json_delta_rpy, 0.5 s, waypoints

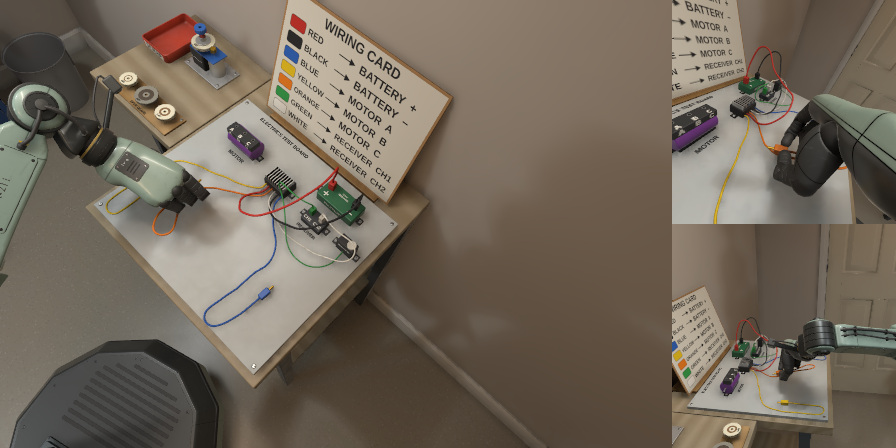R 555 -68 45, 30 -18 -94, -14 -98 14, 0, tips 21 42 129, 25 67 132, 8 54 76, -14 52 67. Base. Camera 315 -431 717, 42 12 -90, 45 -89 9

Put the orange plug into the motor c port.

{"arm": {"position": {"x": 38.4, "y": 19.4, "z": 52.7}, "rotation": {"roll": -11.4, "pitch": 23.6, "yaw": 15.5}, "grip": 0.01, "thumb": {"thumb_x": 4.5, "thumb_y": 23.3, "thumb_z": -14.0}, "index": {"index_x": 5.6, "index_y": -24.0, "index_z": -17.3}, "middle": {"middle_x": 0.1, "middle_y": -0.8, "middle_z": 0.7}, "ring": {"ring_x": 0.1, "ring_y": -0.9, "ring_z": 0.5}}}
